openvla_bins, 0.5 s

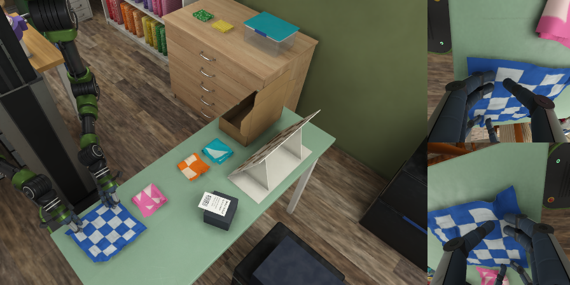R -543 340 1240, 25 65 72, -61 -47 64, 13, tips 0 -15 145, 12 17 147, -12 14 146. L -434 262 1309, -1 85 52, 81 31 -49, 12, tips 0 15 145, 12 -14 147, -12 -14 147. Base. Camera 1204, 2 -64 -77

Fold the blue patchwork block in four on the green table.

115 113 139 131 126 125 40 128 128 128 128 126 128 128 128 128 114 115 138 130 126 128 35 128 128 128 128 128 128 128 128 128 128 128 128
